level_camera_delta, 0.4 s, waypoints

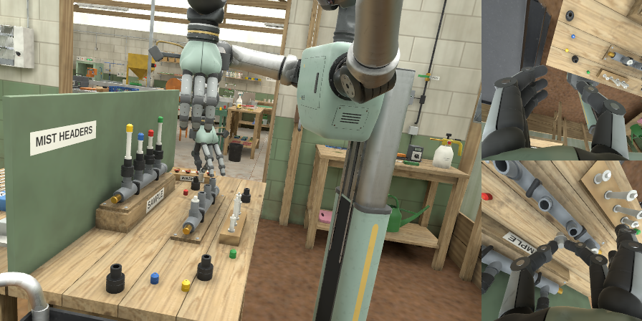R -96 304 1156, 2 100 -3, 66 -3 -75, 7, tips 0 -15 144, 23 86 141, 0 11 146, -23 86 141. L -78 87 688, 1 100 0, -14 0 99, 47, tips 0 33 144, 23 -31 147, 0 -31 147, -23 -31 147. Base. Camera 483, 3 22 97, 99 -12 0

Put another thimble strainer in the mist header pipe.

R510501469499493500493t500507498i500493504m500490496r500493504 L500500500500500500501t500500500i500499499m500499499r500499499 B500500500
